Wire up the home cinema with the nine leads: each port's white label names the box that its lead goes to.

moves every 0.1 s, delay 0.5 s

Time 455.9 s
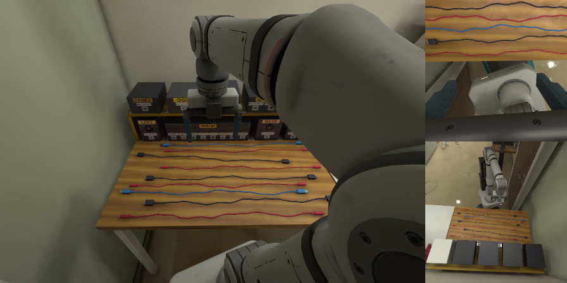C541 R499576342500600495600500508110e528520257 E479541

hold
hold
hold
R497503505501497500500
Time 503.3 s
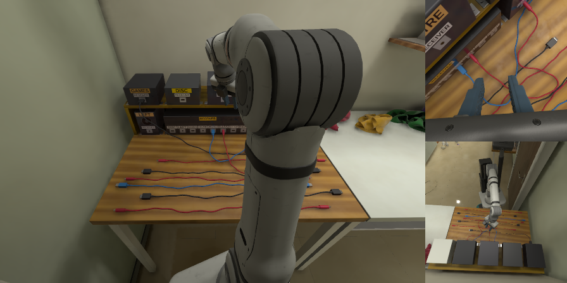C541 R521586404523592530577502436033e518520296 E479541

R536527493500518500500
R526531494499519500500
R516536495499519499500
R510539497500519499500
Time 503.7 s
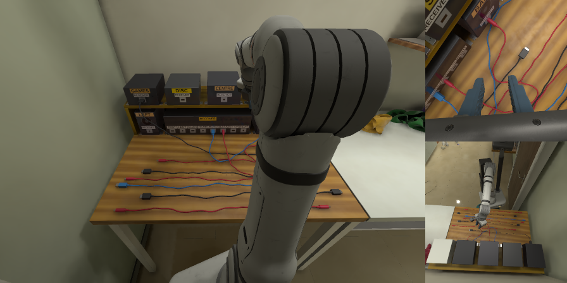C541 R544588400529592525563502422033e522519294 E479541

R505541497500519500500
R502542498500518500500
R500541498500518500500
R500538498500517500500
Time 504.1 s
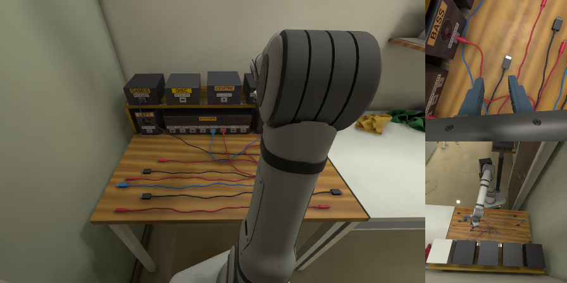C541 R558601397534593516540501408033e525520298 E479541

R500530499500513500500
R500520499500509500500
R500509499
R500503500
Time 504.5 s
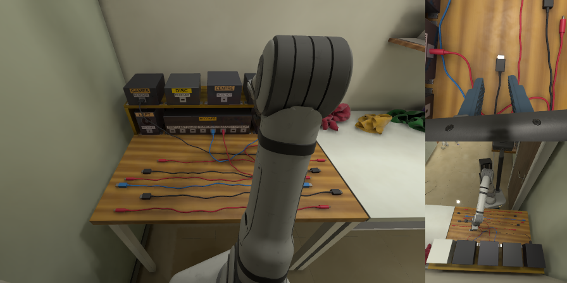C541 R560618396537593506513501401033e526523308 E479541

R500500500
hold
R501500500
R505504500500499500500
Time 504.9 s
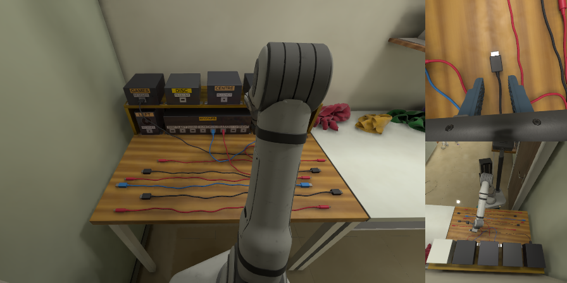C541 R560630395538593499495501400033e527527317 E479541

R509509499500498500500
R513514499500496500500
R515517499500496500500
R512519499500497500500
R507518499500498500500
